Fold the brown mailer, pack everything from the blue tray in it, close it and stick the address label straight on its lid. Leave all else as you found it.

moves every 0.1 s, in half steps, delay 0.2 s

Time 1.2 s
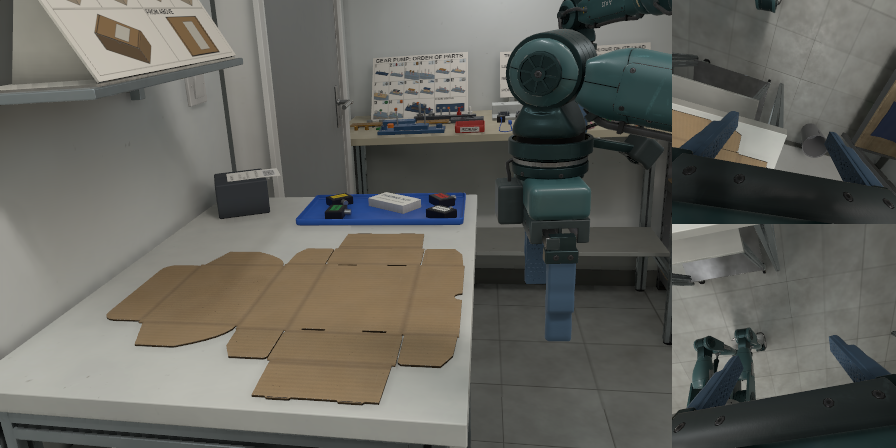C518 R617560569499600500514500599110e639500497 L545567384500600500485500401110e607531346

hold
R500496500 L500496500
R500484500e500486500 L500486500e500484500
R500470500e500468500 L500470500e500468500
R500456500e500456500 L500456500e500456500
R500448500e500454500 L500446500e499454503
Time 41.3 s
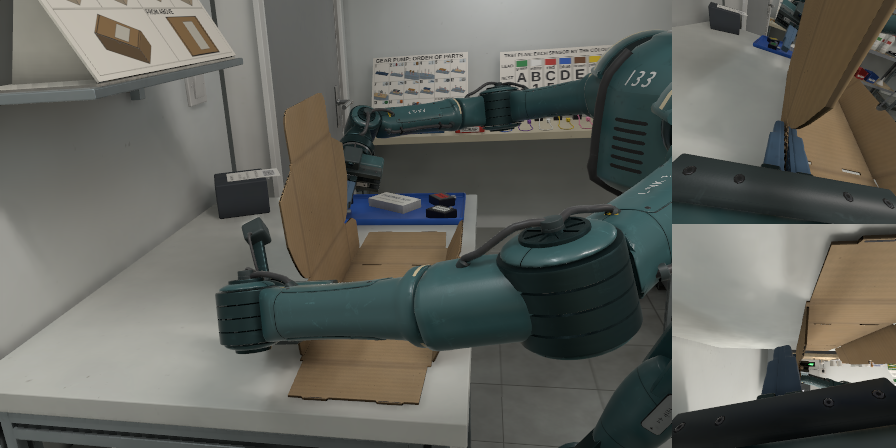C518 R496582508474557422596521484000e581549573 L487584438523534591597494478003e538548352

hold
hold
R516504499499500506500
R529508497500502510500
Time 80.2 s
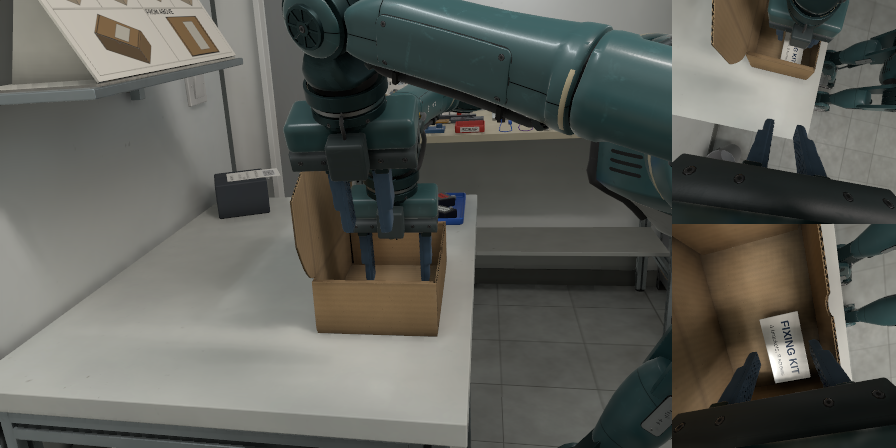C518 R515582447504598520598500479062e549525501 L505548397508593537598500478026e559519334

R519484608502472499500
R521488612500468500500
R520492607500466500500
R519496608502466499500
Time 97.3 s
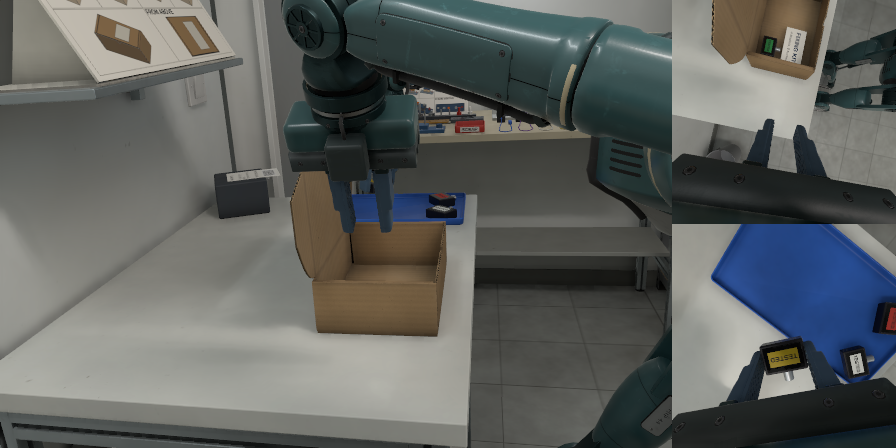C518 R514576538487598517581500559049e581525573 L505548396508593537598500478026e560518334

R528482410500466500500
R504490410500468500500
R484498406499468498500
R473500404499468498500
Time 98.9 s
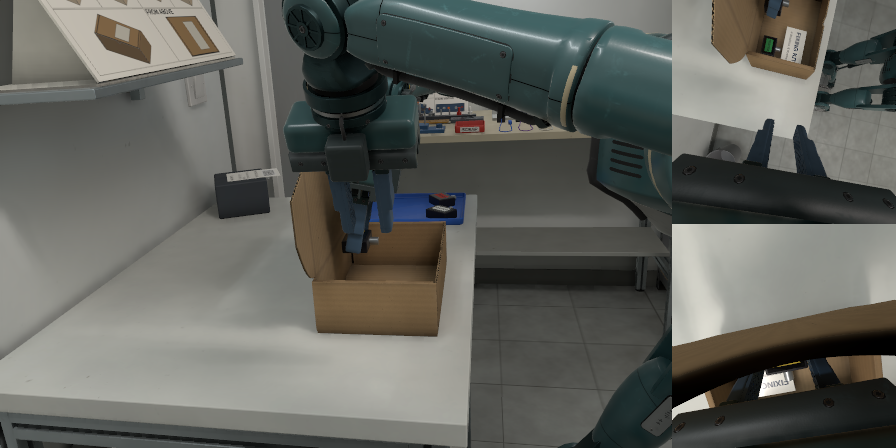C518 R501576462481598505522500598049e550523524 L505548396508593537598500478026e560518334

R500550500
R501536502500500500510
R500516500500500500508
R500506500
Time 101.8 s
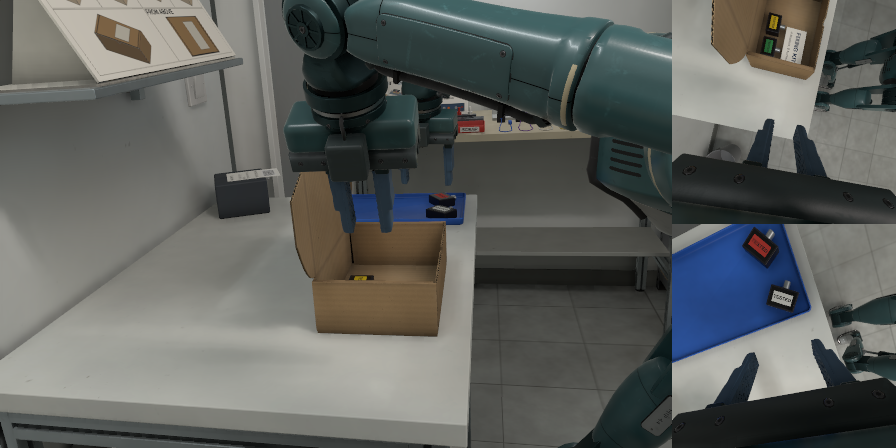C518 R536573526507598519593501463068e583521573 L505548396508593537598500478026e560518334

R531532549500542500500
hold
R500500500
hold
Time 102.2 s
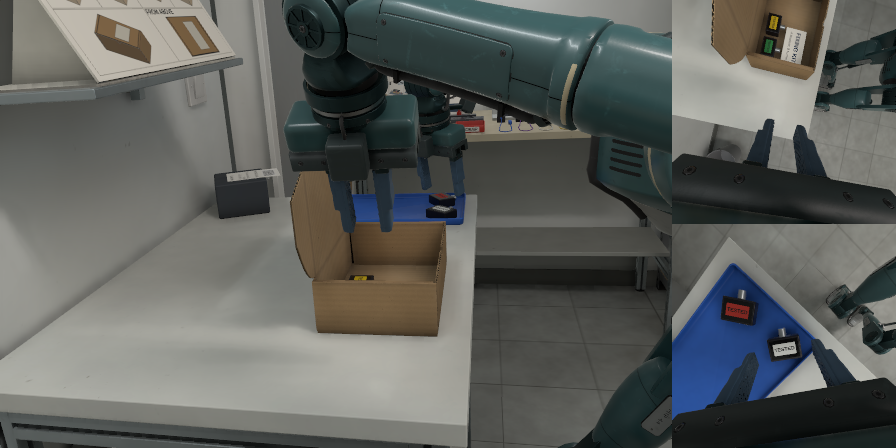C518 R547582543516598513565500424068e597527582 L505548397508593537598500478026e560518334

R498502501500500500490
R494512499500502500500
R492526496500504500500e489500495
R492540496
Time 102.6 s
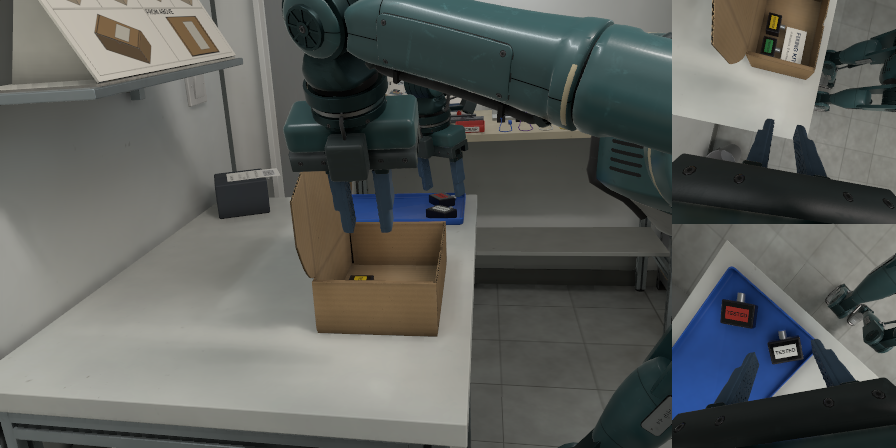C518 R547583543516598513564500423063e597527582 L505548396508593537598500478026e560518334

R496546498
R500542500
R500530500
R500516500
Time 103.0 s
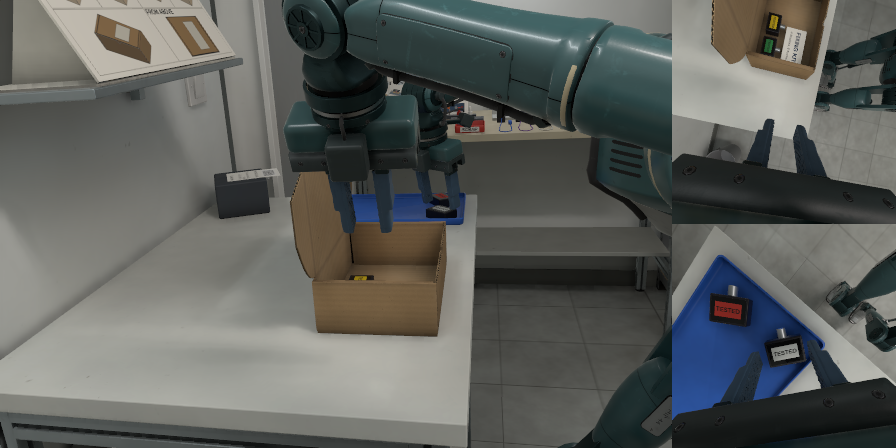C518 R546589543516598513563500422058e595528581 L505548396508593537598500478026e560518334

R500506500
hold
R500500500500500500460
R500500500500500500460
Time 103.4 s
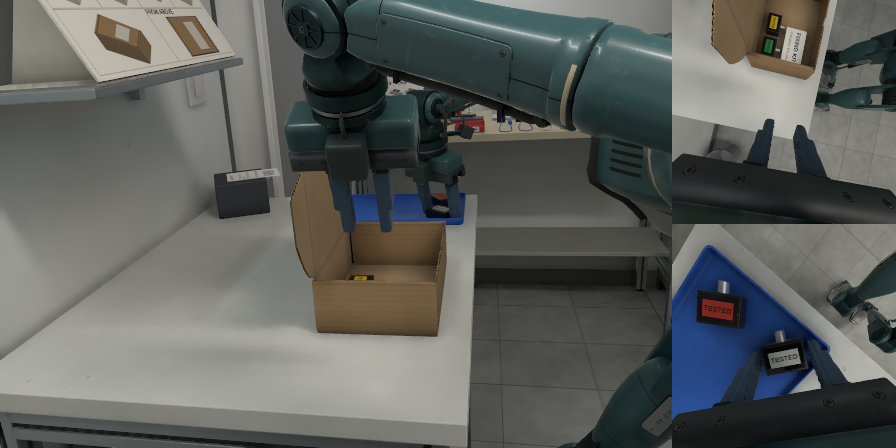C518 R546594543516598513563500422058e595530581 L505548396508593537598500478026e560518334

R500500500500500500460
R500500500500500500460
R500500500500500500490
R500500500500500500490
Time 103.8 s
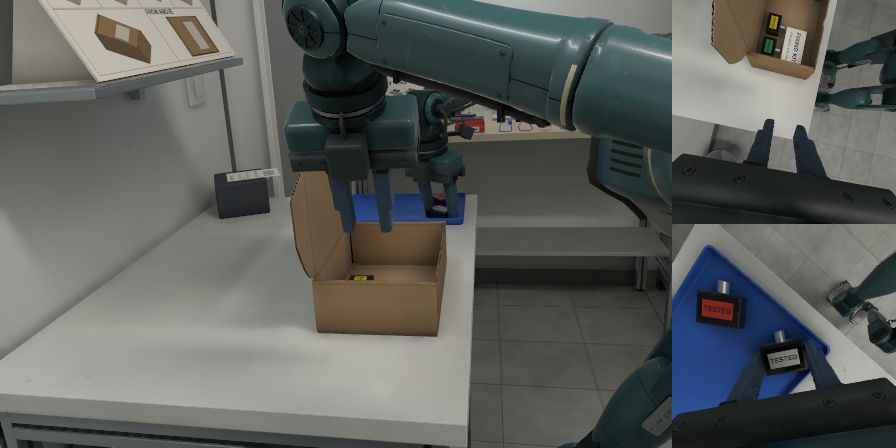C518 R546594543516598513563500422050e595530581 L505548396508593537598500478026e560518334

R500500500500500500490
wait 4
R500462500
R498426494
R489416466501492502500
R479432437502484499500
R473442419502480499500
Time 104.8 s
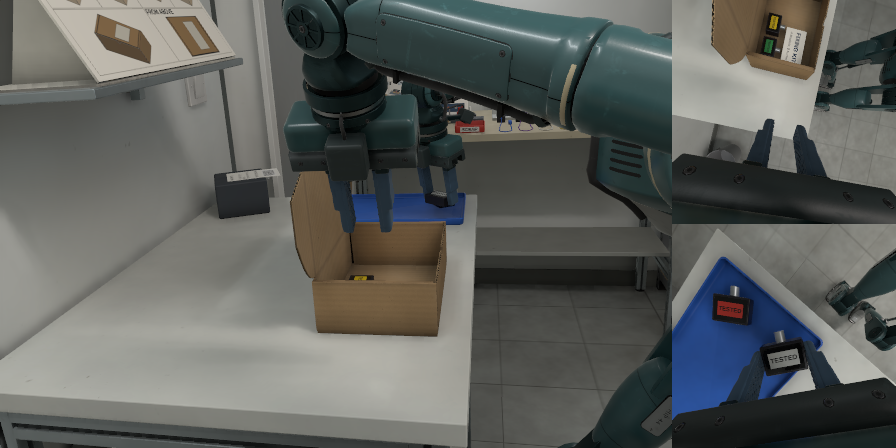C518 R545584541516598513563500423049e595528581 L505548397508593537598500478026e560518334

R473450414500478500500e433462452
R472462413500478500500
R470478414500478500500
R468490411500478500500
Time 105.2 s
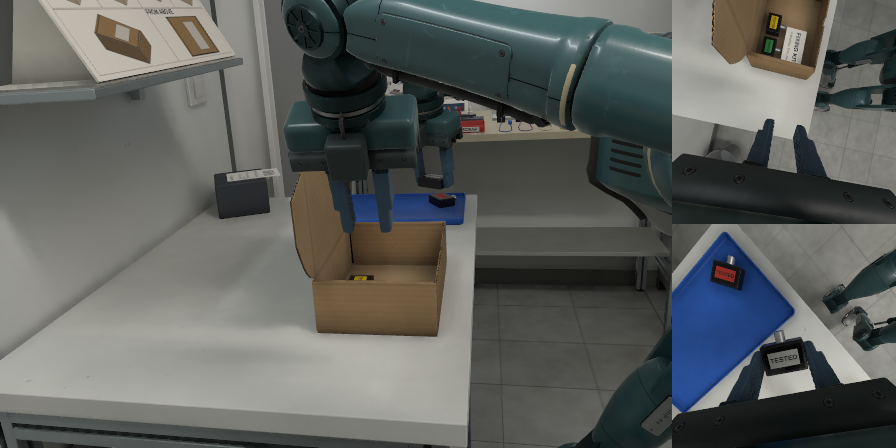C518 R539573525513598516574501433049e583521573 L505548397508593537598500478026e560518334

R468496408499476498500
R470500407499476498500
R468502403498474501500
R468502403498476501500e450492420
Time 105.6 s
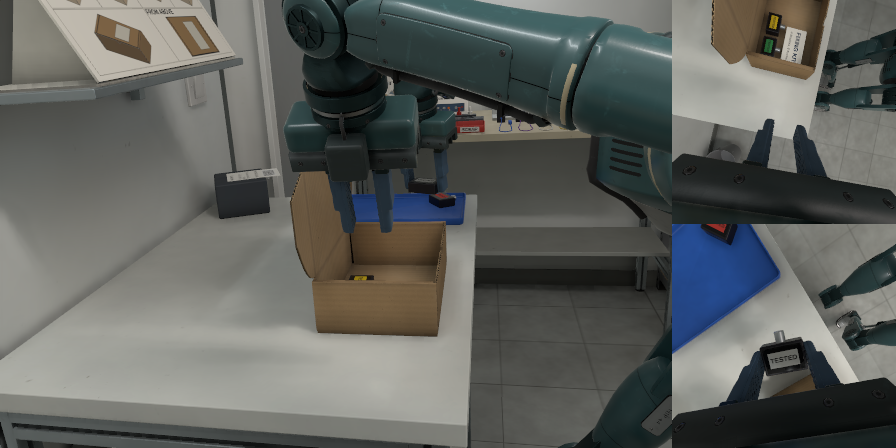C518 R534570508512598518583500444049e569517560 L505548396508593537598500478026e560518334

R469500405498476501500
R469500405500476500500
R468504403500476500500
R467512406501476502500
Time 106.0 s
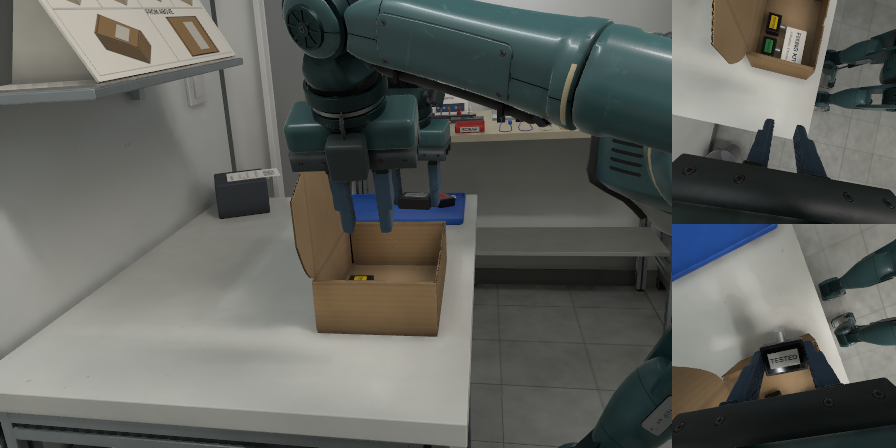C518 R526571485508598519593500462049e558516543 L505548396508593537598500478026e560518334

R470522414499476503500
R481556445
R492588478498494501500
R497590499
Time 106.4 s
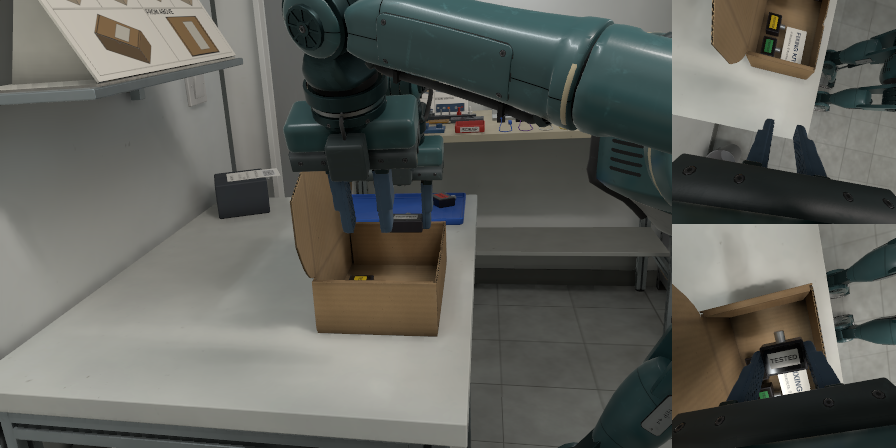C518 R520574466504598521598500478049e551518523 L505548396508593537598500478026e560518334

R499572503
R500550500
R500534500500500500510
R501518502500500500508
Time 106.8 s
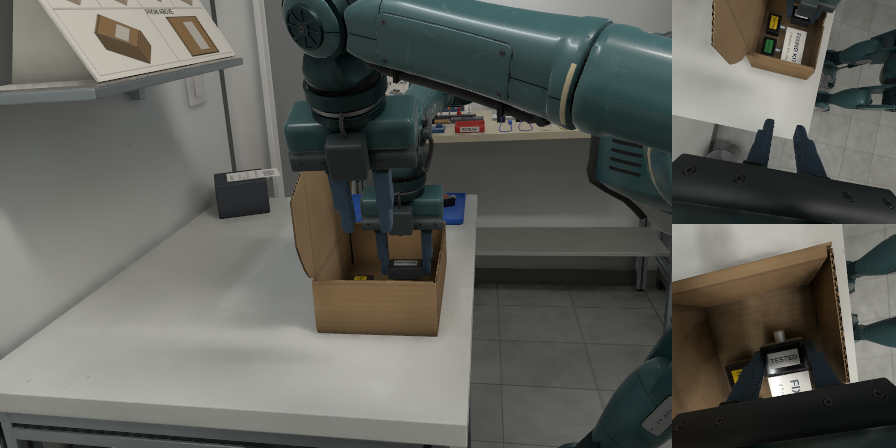C518 R519591466504598521598500479049e549526521 L505548397508593537598500478026e560518334

hold
hold
hold
hold
R500460500
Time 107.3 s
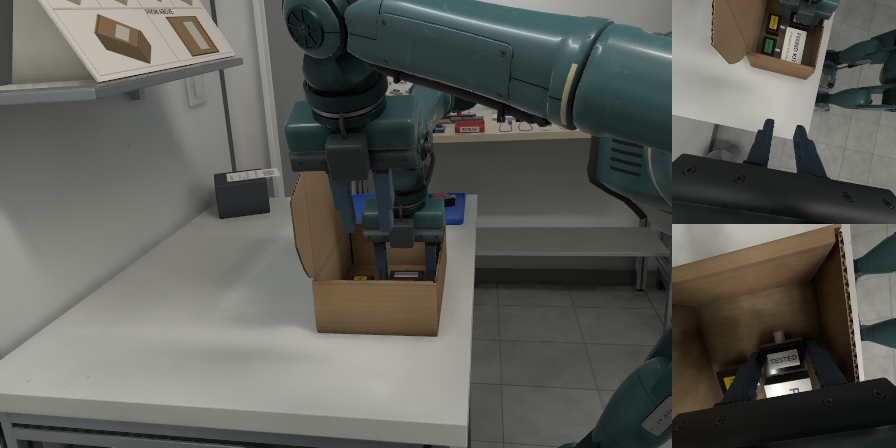C518 R519594466504598521598501479057e549529521 L505548396508593537598500478026e560518334

R500422500
R500404500
R503410508502504499511
R513432544500514500500
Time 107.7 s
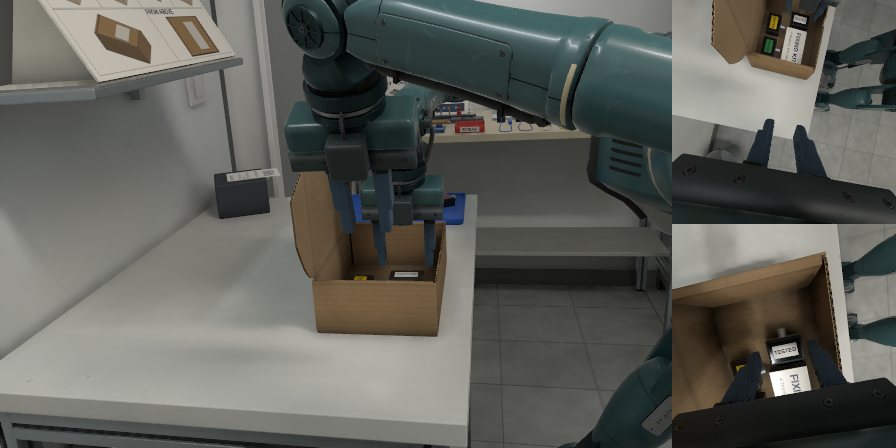C518 R519584466504598520598501479057e549525521 L505548396508593537598500478026e560518334

R523456583500524500500
R532480607500530500500
R533492608500532500500
R534500605501530497500e547496596
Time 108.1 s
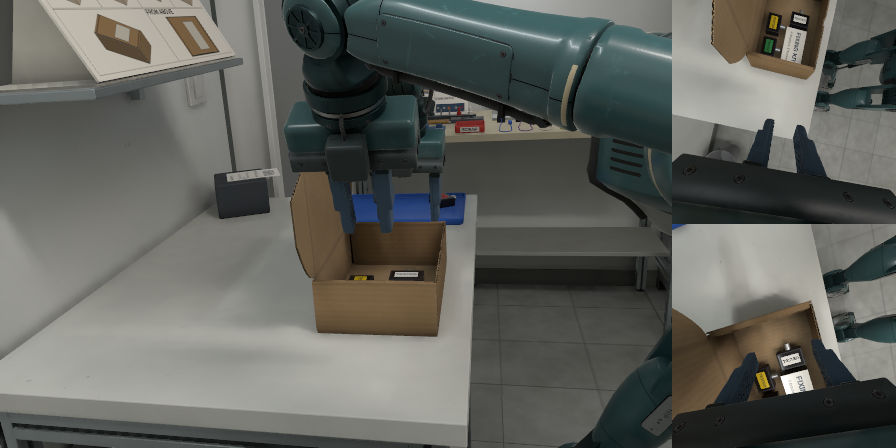C518 R523571477506598520595501468068e553517530 L505548396508593537598500478026e560518334

R533500608501532497500e555496594
R534500610502532499500
R536500609500532500500
R535502607500532500500
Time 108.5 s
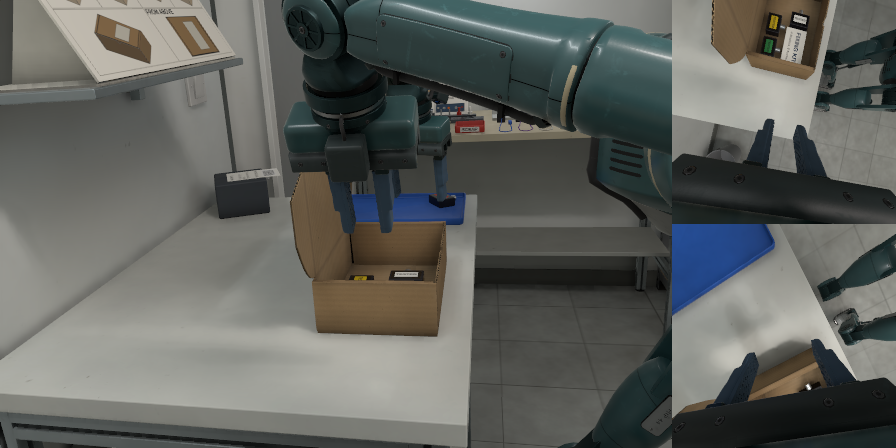C518 R530570499511598517585500447068e562516550 L505548396508593537598500478026e560518334

R534502605502530499500
R532506607502530499500
R531512605500530500500
R534518605500530500500e579518552
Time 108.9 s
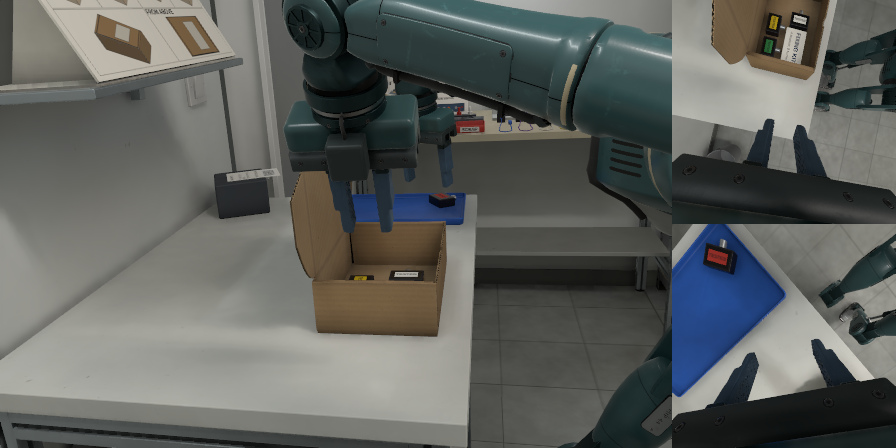C518 R536571519514598515573500432068e577518568 L505548397508593537598500478026e560518334

R532522604502530499500e579518545
R532526604502530499500e577520537
R531532605500530500500
R531536605500530500500
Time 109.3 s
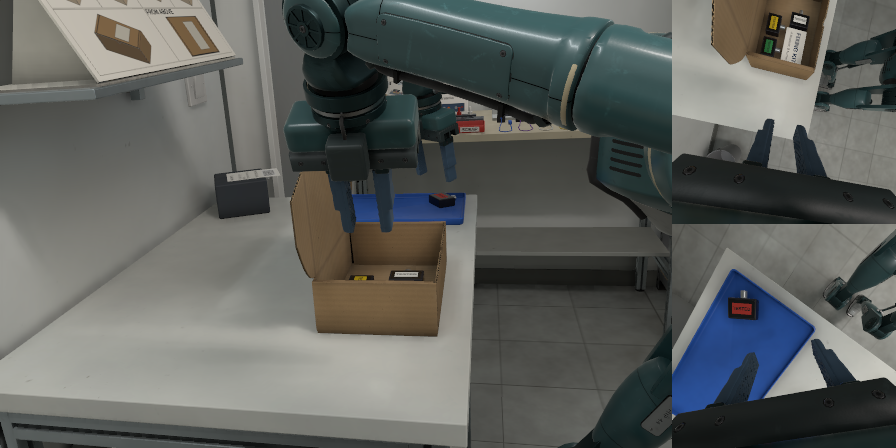C518 R544575544517598511554500416068e593522579 L505548396508593537598500478026e560518334

R530536596500530500500
R518520558502518499500
R508508522
R499500503
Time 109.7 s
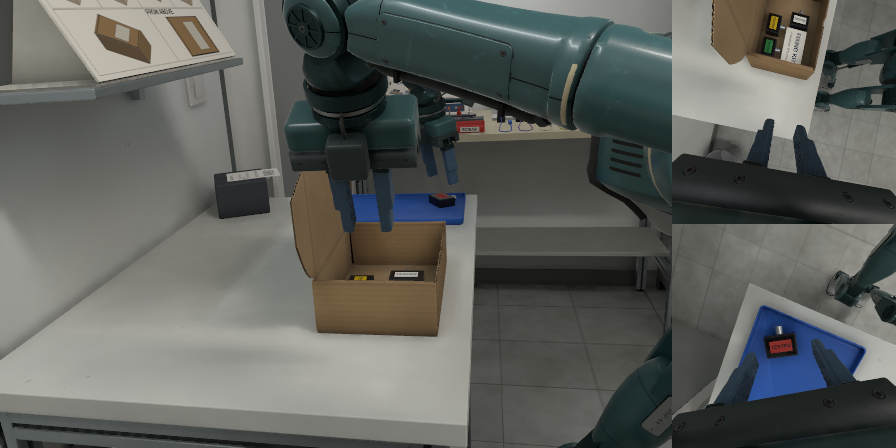C518 R551582564519598507535500406068e609528585 L505548397508593537598500478026e560518334

hold
R499504498
R495528496500504500500
R493554493498508501500
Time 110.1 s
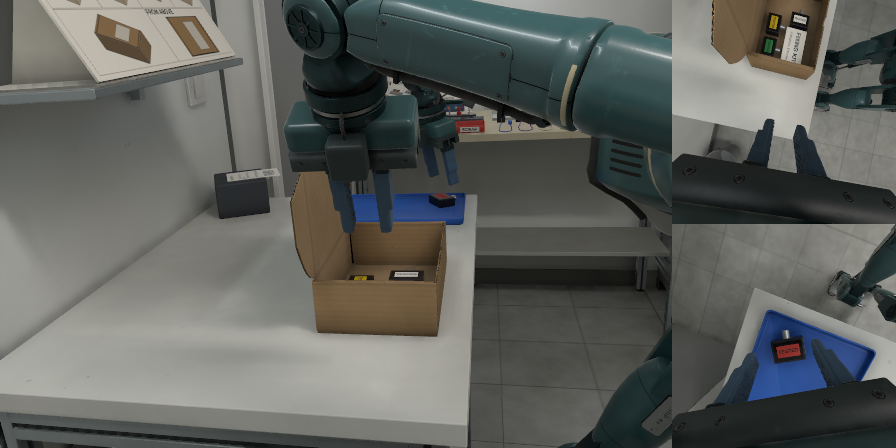C518 R551582566520598508534500406068e610529586 L505548396508593537598500478026e560518334

R494560495
R496546498
R499524498
hold
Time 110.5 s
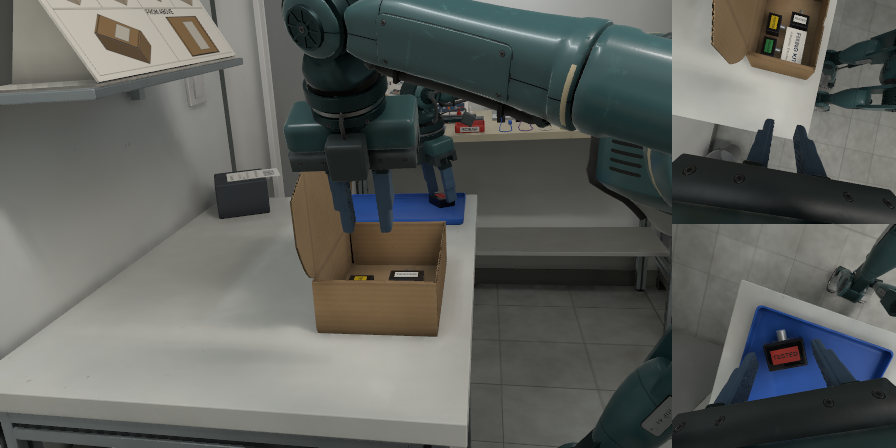C518 R550592565520598506531500405068e609531586 L505548397508593537598500478026e560518334

hold
R500498500500500500460
R500498500500500500460
R500500500500500500460
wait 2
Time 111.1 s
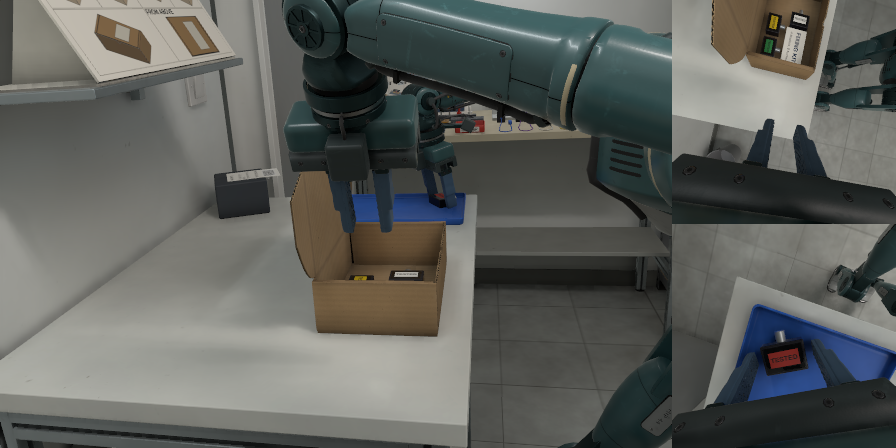C518 R550594565520598506531500405068e609532586 L505548396508593537598500478026e560518334

R500500500500500500460
R500500500500500500460
R500500500500500500460
R500500500500500500490
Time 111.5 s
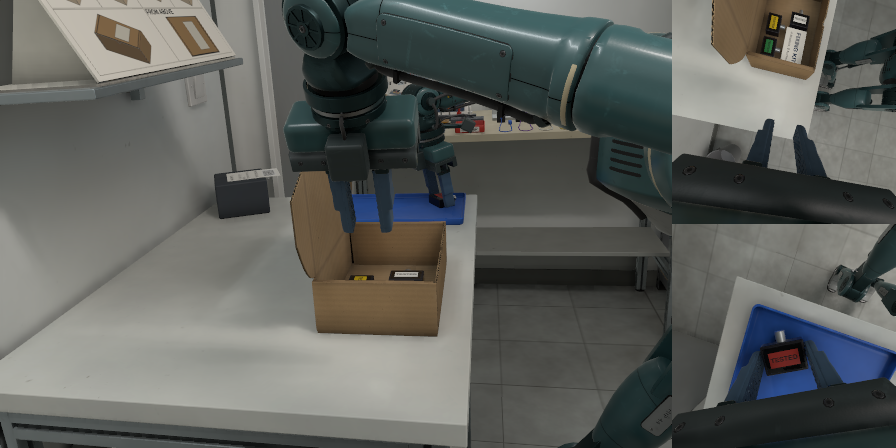C518 R550594565520598506531500405050e609532586 L505548396508593537598500478026e560518334

R500500500500500500490
R500500500500500500490
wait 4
R500462500
R499426496
R493424461500492500500e484470494
R487448424502482499500e457468486
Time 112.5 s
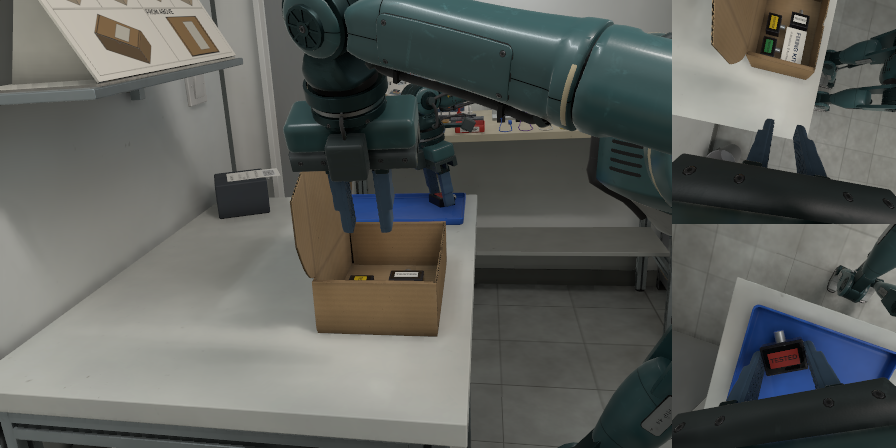C518 R550592565520598506531500405049e609532586 L505548397508593537598500478026e560518334

R480458404502476499500
R478462401500476500500
R479466403500478500500
R476470402500478500500
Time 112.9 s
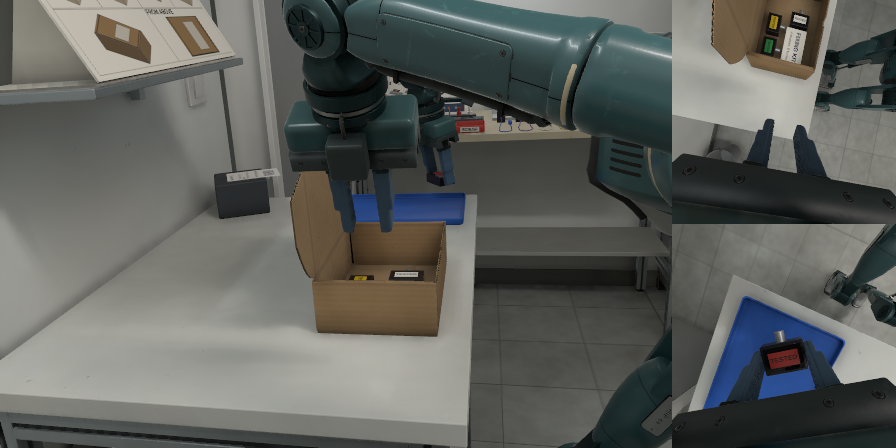C518 R547579552519598509541501409049e602526583 L505548396508593537598500478026e560518334

R475476403499476498500
R474482402499476498500e427474451
R475488403498478501500e431476445
R473494404498478501500e433480442
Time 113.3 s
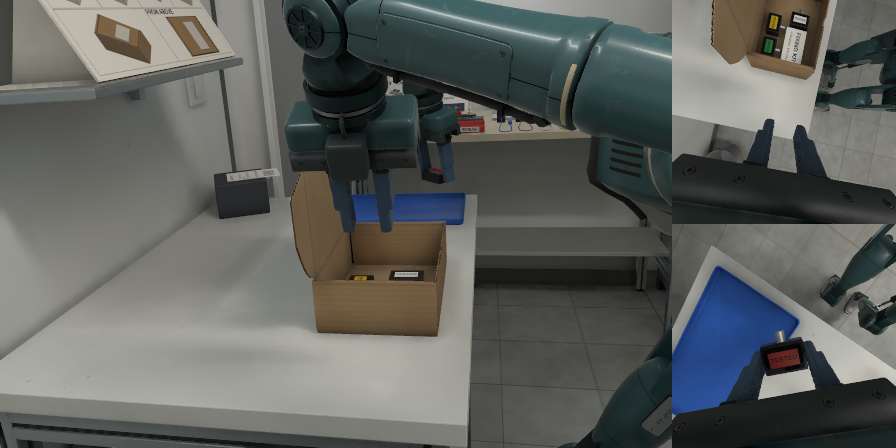C518 R542572531517598512556501417049e587521576 L505548396508593537598500478026e560518334

R472498403500476500500e430488434
R468500403500476500500
R465500403498476501500
R464500401498476501500
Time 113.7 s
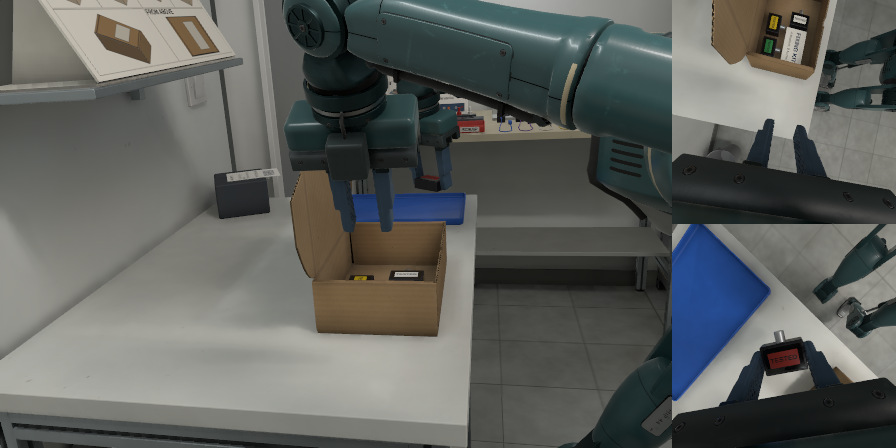C518 R536571510515598515569500428049e572517563 L505548397508593537598500478026e560518334

R465500403500476500500
R465500403500476500500
R466500402498476501500
R467502399498476501500
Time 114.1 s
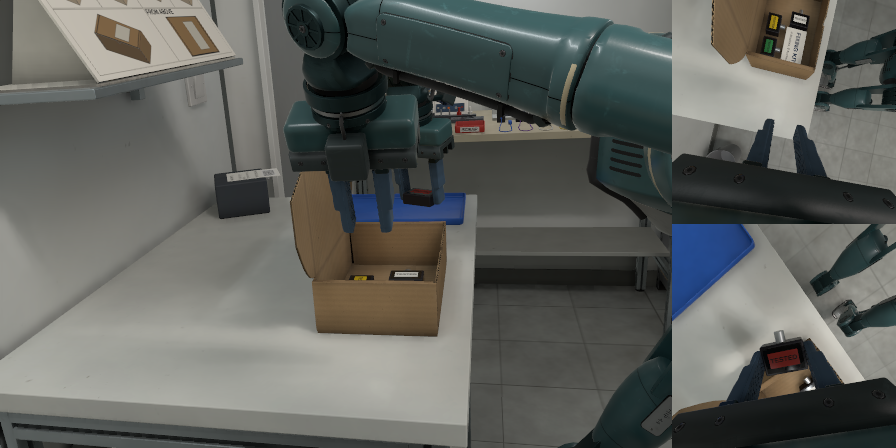C518 R529571490513598517581500441049e559516545 L505548397508593537598500478026e560518334

R471504401500476500500
R470506399500474500500
R470506399498476501500
R471506401498476501500
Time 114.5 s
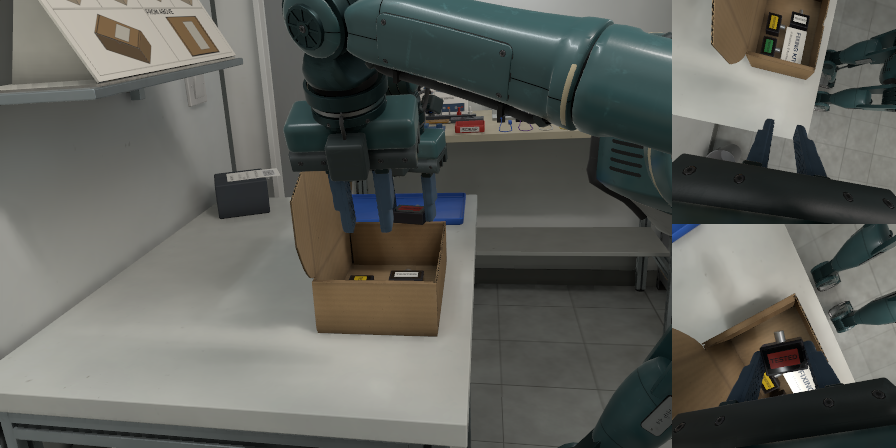C518 R522571469510598519590500456049e551517524 L505548397508593537598500478026e560518334

R471508398499476503500
R474514406501476502500
R484542441
R492568478498494501500
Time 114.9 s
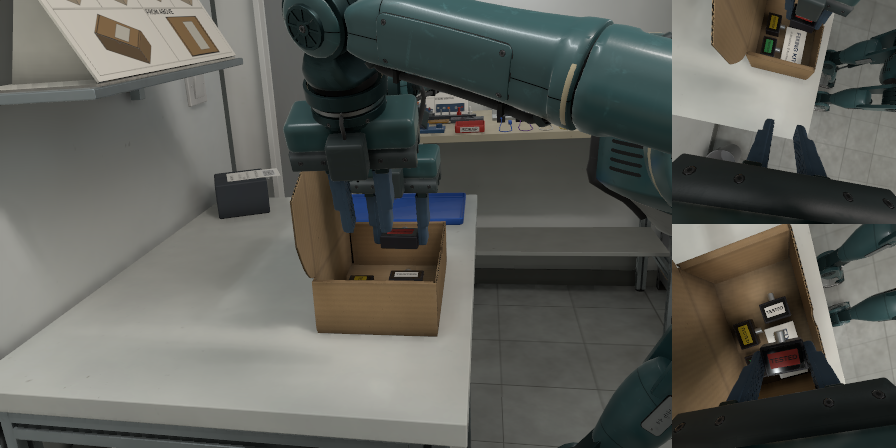C518 R516572448506598520596500472049e550520501 L505548397508593537598500478026e560518334

R496570501
R498556504
R500538500
R500526500500500500510
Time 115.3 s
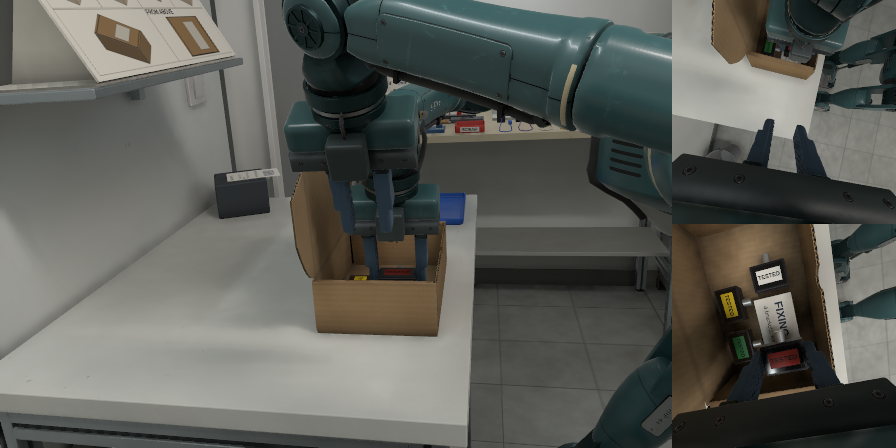C518 R514584440504598520598500479049e550526493 L505548397508593537598500478026e560518334

R500512500500500500508
R500504500
hold
hold
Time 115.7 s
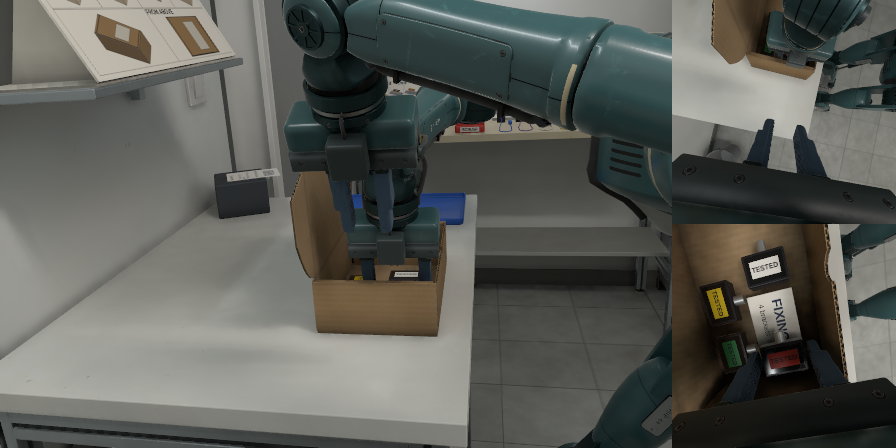C518 R514590440504598520598500479058e550529493 L505548397508593537598500478026e560518334

hold
R500470500
R500438500
R499424503
R501428509500500500469
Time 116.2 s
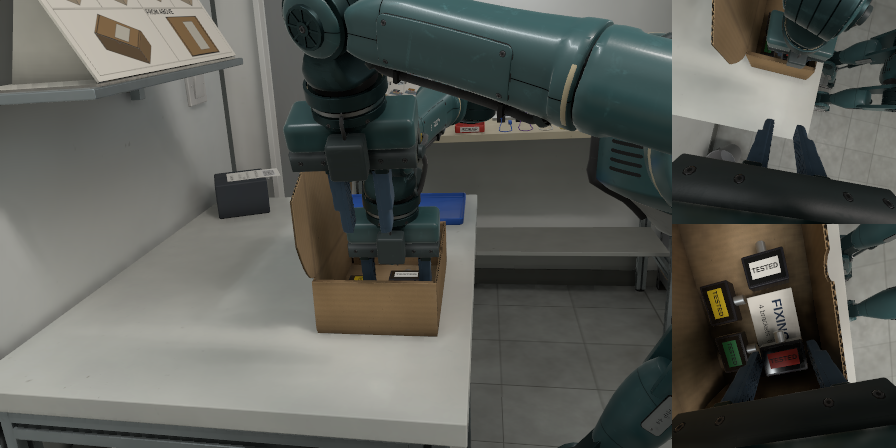C518 R514588440504598520598500479057e550528493 L505548396508593537598500478026e560518334

R506444540494500502500
R512460574485500503500
R514468597481500504500
R515470599479500505500
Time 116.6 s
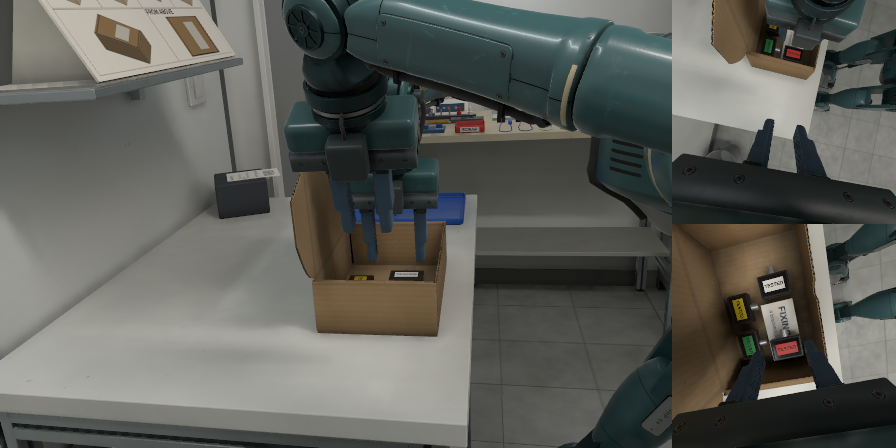C518 R514573443503598519598500479046e550520497 L505548396508592537598500478026e560518334

R514470595481500504500
R514470597480500502500e533496630
R515470596480500502500e541500620
R515470596481500504500e549504614
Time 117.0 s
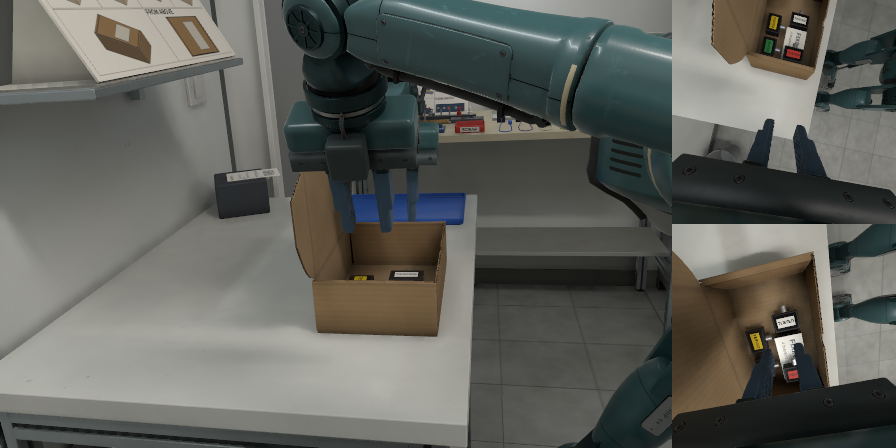C518 R517568461500600506598501479026e552518527 L505548397508593537598500478026e560518334

R514472595481500504500e555510605
R512472596481500504500
R514472595482500502500
R514470597482500502500
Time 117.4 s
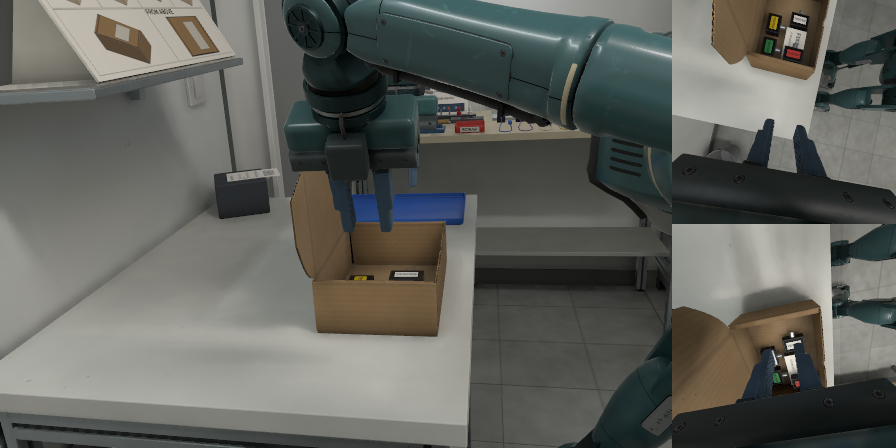C518 R520560483497599489598501479026e562518551 L505548396508593537598500478026e560518334

R514470595480500502500
R514470595480500502500
R514470595481500504500
R512472589483500504500
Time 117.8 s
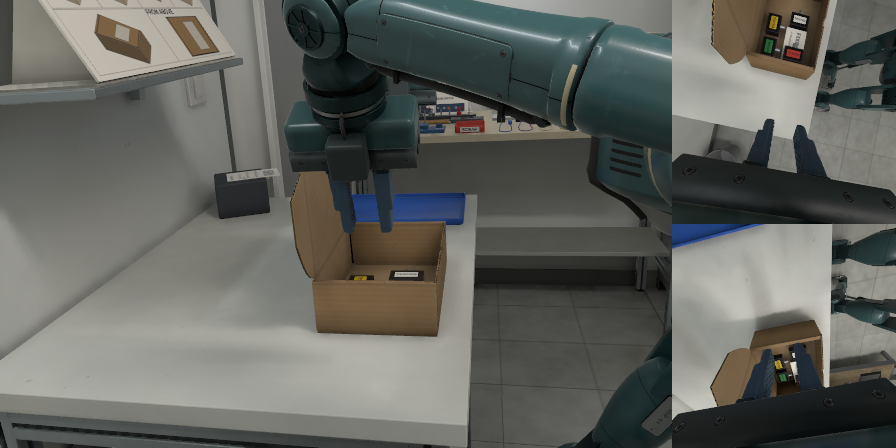C518 R523554503494597475598500479026e576522568 L505548396508593537598500478026e560518334

R508482558489500502500
hold
hold
R499502498
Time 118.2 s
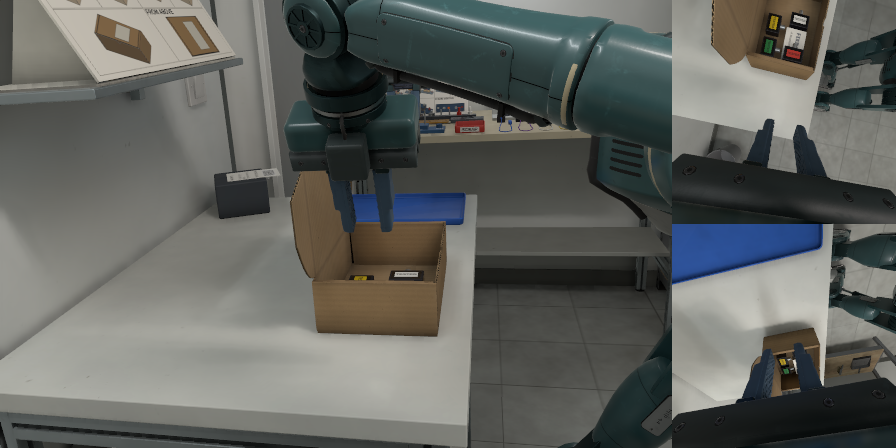C518 R526549521491593463598501479026e589526578 L505548397508593537598500478026e560518334

hold
hold
B497502500
B487508502
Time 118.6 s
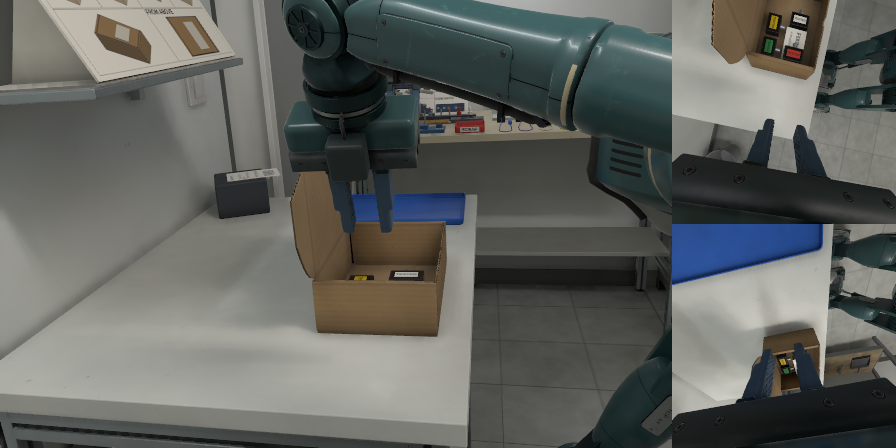C518 R526549521492593464598500479026e589526578 L505548396508593537598500478026e560518334

B473517504
B461524505
B455528505
R502498499 B455527505
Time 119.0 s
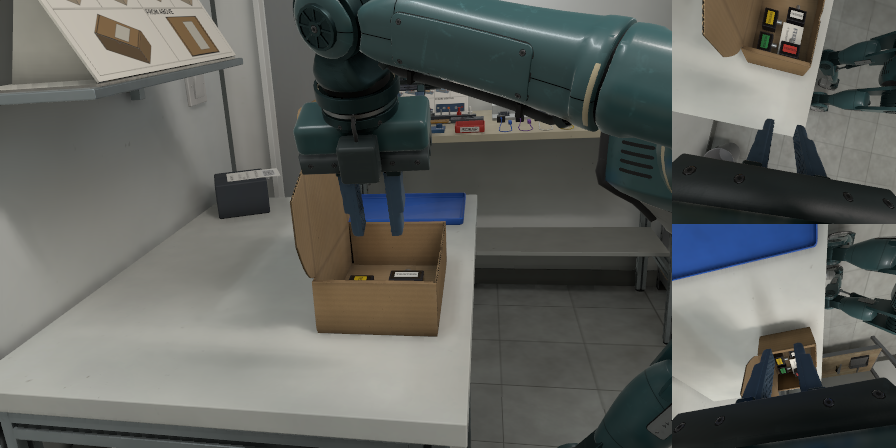C518 R529550516492593463598500479026e592526573 L509548392508593537598500479026e565518330

B464521505
B477513503
hold
hold
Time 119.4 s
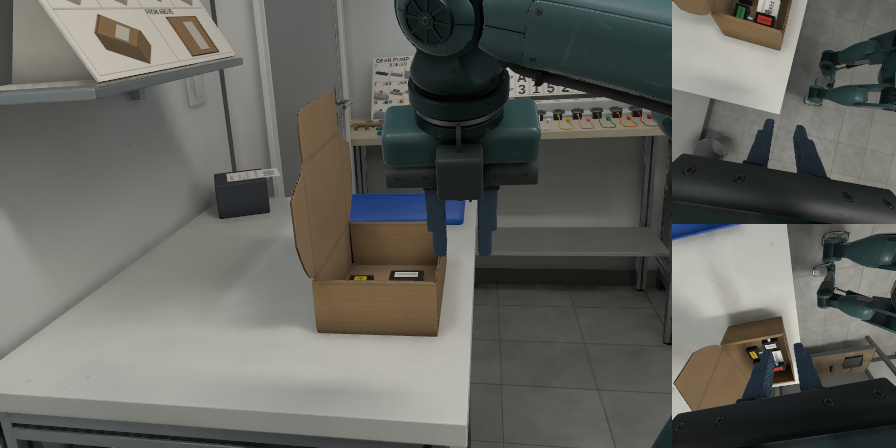C518 R543549501492593464598501481026e605526558 L525548376507592537598500480026e582518314

hold
hold
hold
hold
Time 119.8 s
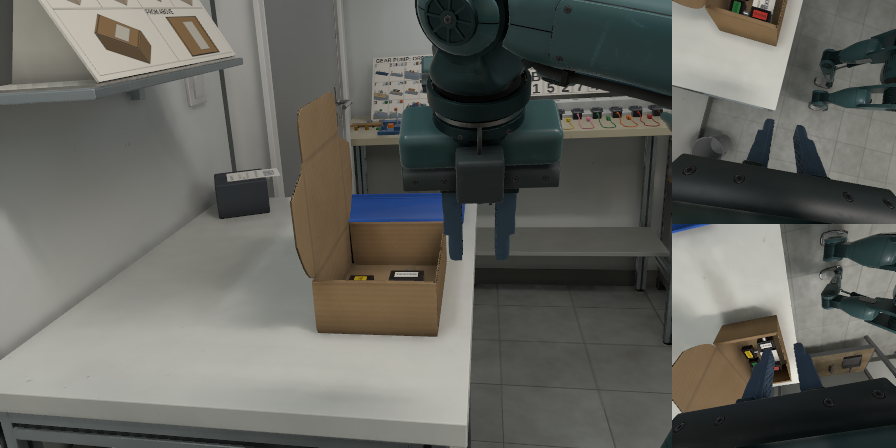C518 R545549499492593463598500481026e607526557 L527548374507593537598500480026e583518313

hold
R460504513496500501500 L467504530503500501500
R422508527493500500500 L437508560506500498500
R400514535491502501500 L420512577506502498500
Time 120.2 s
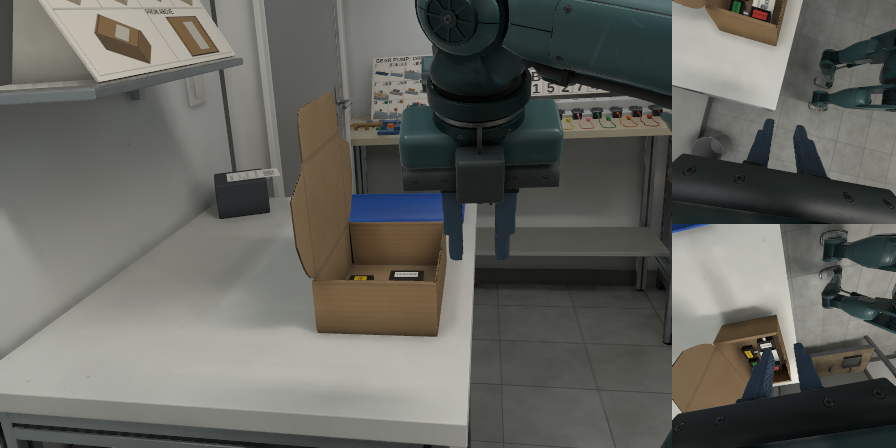C518 R545549498492593463598500481026e607526557 L527548374507593537598500480026e583518313

R400516535491502501500 L418512578506502498500
R405512531492502503500 L422510573507500500500e434482574
R404510530492500503500 L422510573507500500500e438488579
R407512530492500503500 L424510569507500500500e443494580
